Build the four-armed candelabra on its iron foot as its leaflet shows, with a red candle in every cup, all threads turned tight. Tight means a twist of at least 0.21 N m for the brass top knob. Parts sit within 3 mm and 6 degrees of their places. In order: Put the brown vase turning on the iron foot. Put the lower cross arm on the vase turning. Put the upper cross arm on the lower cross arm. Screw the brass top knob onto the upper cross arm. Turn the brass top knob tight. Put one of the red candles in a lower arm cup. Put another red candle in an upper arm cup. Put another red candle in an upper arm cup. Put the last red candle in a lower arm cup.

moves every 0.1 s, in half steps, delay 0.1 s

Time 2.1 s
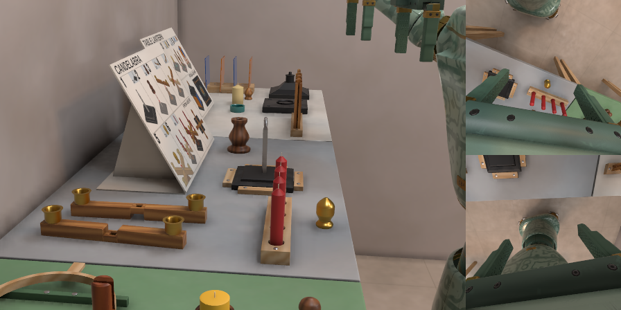C516 R576528587500600500492500600110e585491657 L586529515499600500508500400110e603499448

hold
B501500500
B503499501
R500500500 L500500500 B507497502
B511495503
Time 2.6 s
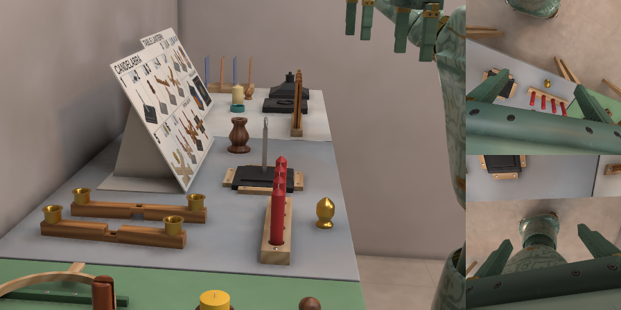C516 R575528587500600500492500600110e584491657 L585529515499600500508500400110e602499448

B514494504
B517493504
B519492505
B521492506
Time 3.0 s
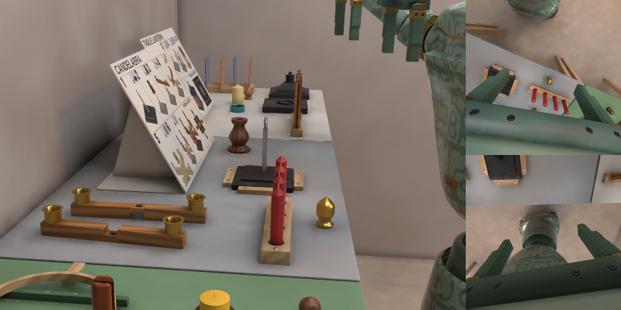C516 R568528588500600500491500600110e577491658 L579529516499600500509500400110e598499450

B522491506
B524490506
L501498501 B524490506
B524491506
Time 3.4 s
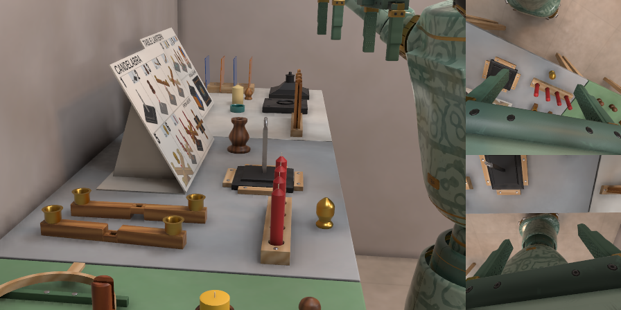C516 R558528589500600500489500599110e566491659 L570529517499600500511500401110e590499451

B522491506
B521491506
B519492506
B517493505
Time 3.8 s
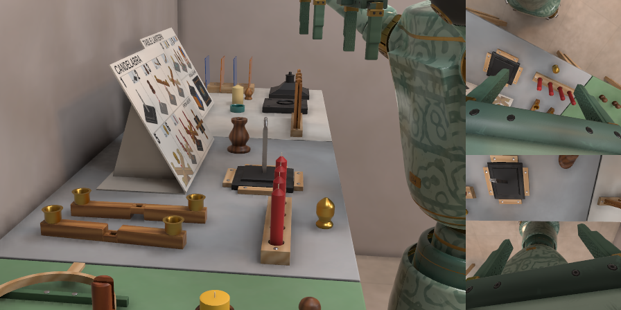C516 R548528590501600500488500599110e555491660 L562529519499600500512500401110e583499453

B514495504
B511496503
R503498500 B507497502
B504498501
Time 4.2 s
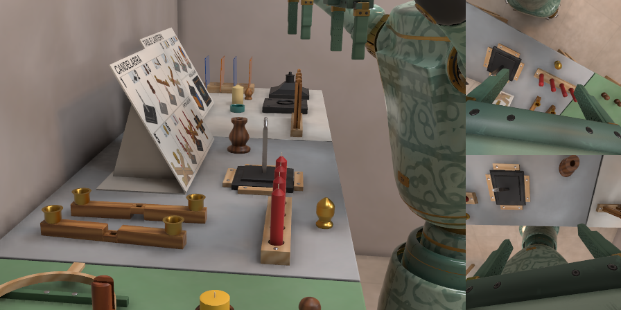C516 R542528590501600500487500599110e548491660 L556529519500600500514500401110e578499453

hold
hold
R490512510 L483508491500498500500
R476526521500500500460 L462518484501492501500
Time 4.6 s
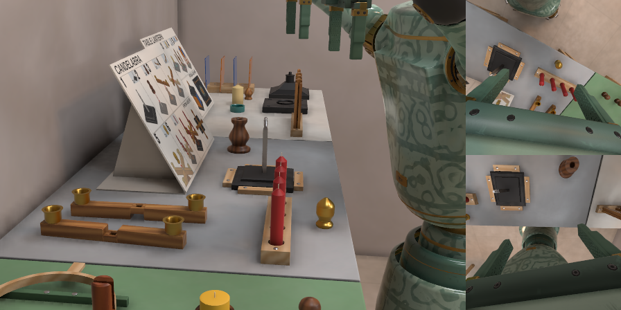C516 R541528590500600500486500599110e546491661 L556529519499600500514500401110e577499454

R459546535500500500460 L435528474501474504500
R447558543500500500479 L417536466501454507460
R443566550 L410540462504436510460
R441570552 L410540462506424511460
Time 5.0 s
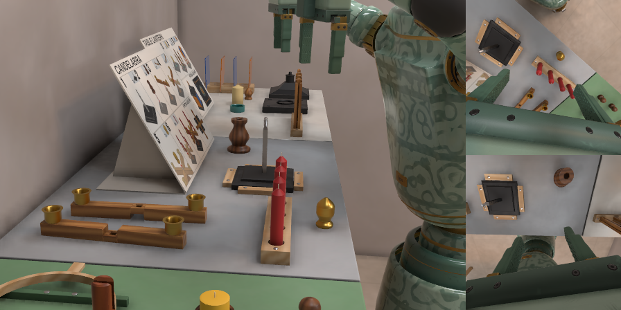C516 R532539598501600500486500599068e546497667 L541536513497600501536502407092e576502452

R441572549 L411540464507418513475
R443572547500500503500 L413540465510418513500
R446576545 L411540464513418513500
R450580543 L413540462514418511500
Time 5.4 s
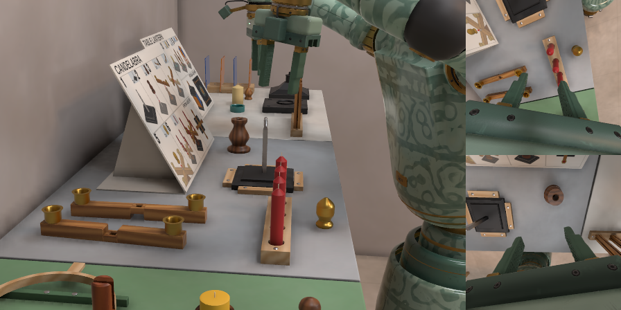C516 R520554608501600500486500599068e547506675 L523544505488599503581512442052e574510450

R456586538 L413540462515418513500
R463584531 L411542464517418512500
R476572518 L413542465520420512500e477552508
R489552508 L413544465521420510500
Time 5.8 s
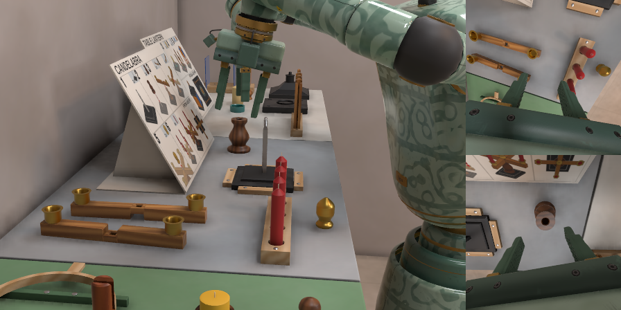C516 R511572616501600500486500599068e547516679 L504553497479598505598521498052e571519450

R497528503 L416544465524420510500
L416544465524422510500
L417546466527422510500
L416550468528422509500
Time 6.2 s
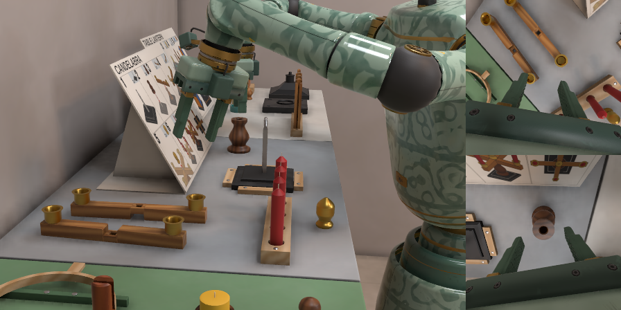C516 R511578616500600500486500599068e547519679 L487562490470595506581522554052e566529453

L418554468531422509500
L420556469531426509500
L425564469528434509500
L434570475524446507500
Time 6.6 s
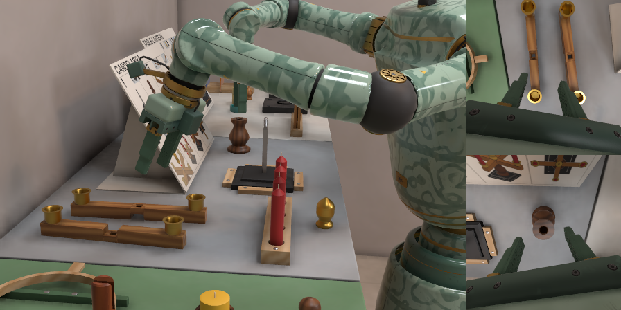C516 R511577616500600500486500599068e547519679 L470574483461592508540508591052e560538460

L455566482516466504500
L476552490507484504500
L490526496501494504500
L497508500
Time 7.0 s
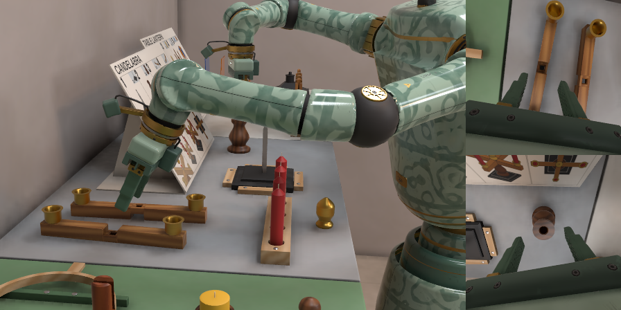C516 R510578616500600500486500599068e547519679 L462587480458590509520500598052e557546466

hold
hold
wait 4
L501496499
hold
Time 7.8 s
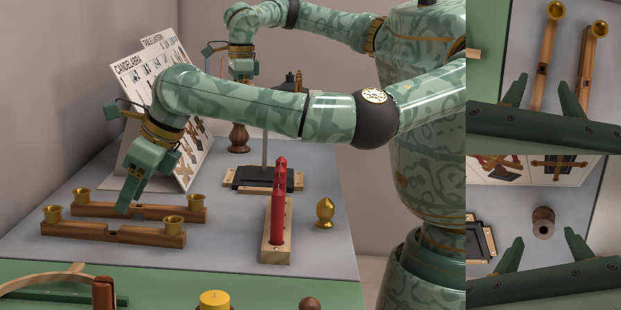C516 R511578616500600500486500599068e547519679 L461588480457590508520500598052e557546467

hold
L501498501
R500508500
R499526501
R499540501
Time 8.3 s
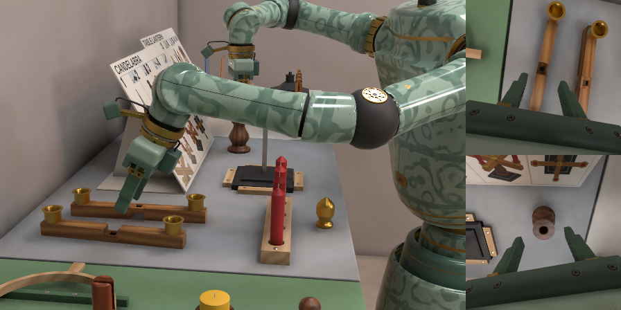C516 R510578616500600500486500599068e546519679 L461587480457590508520500598052e557546466

R500546503
R501542501
R501534501
R501522499499500501460
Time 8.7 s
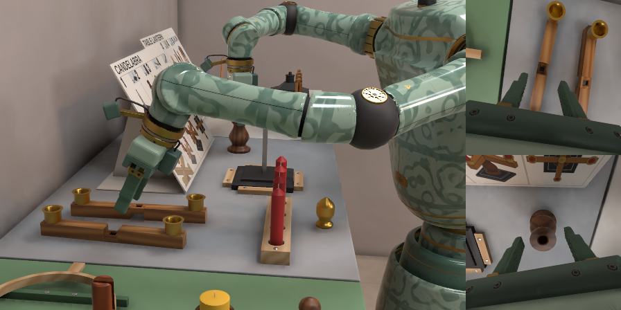C516 R510587617500600500486500599068e546524679 L461587480457590508520500598052e557546466

R501510499497500500460
R503502500500500500460
R501500501500500500490
R501490499500500500490
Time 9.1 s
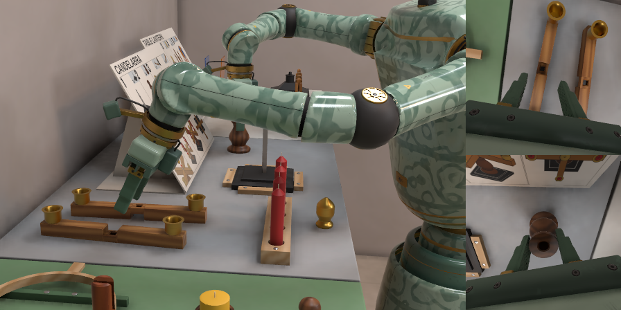C516 R510590617500600500486500599041e546525680 L461587480457590508520500598052e557546466

R501470499500502500490
R504448487500508500500
R507428470500516500500
R512422452500528500500
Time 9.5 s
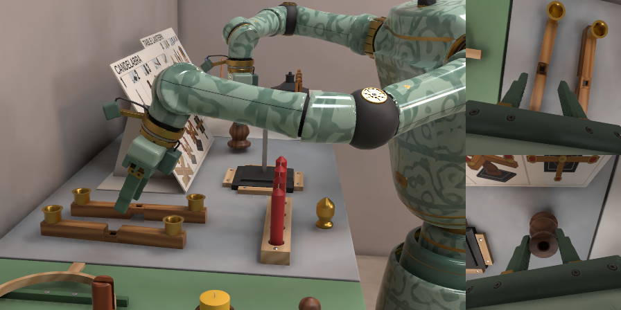C516 R510585616500600500489500599041e546523679 L461587480457590508520500598052e557546467

R516424437500538500500
R518430427500544500500
R518434421500546500500
R519440417499548499500
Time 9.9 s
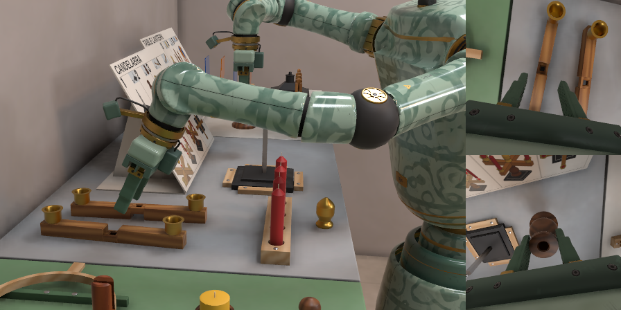C516 R513569603500600500514500599041e541516671 L461587480457590508520500598052e557546466

R519444414499548499500
R519446414500546500500
R519448411499546501500
R522452408499546501500
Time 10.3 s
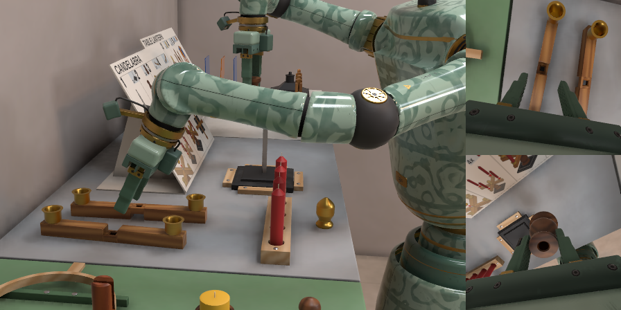C516 R517557585500600500547499588041e535509655 L461587480457590508520500598052e557546467

R522458408500546500500
R521466413500540500500
R518478418499532501500
R515494438499520501500
